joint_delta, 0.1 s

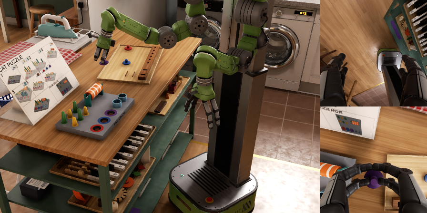R joints 24 -13 66 68 125 133 -124, 497 -416 159, 20 -21 -96, -66 -75 3, 0, tips 18 -9 131, 18 4 130, -18 16 130, -18 -16 130. L joints 18 -32 93 58 75 -165 147, 424 309 176, 0 0 -100, 0 -100 0, 126, tips 18 74 147, 18 -74 147, -18 -74 147, -18 74 147. Torso joints 782. Base. Camera 1307 1260 1016, -49 -69 -53, -82 58 1

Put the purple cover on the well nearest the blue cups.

R437515484499518484513500t500501499i500497499m500497499r500503499 L500500500500500500500500 B500500500
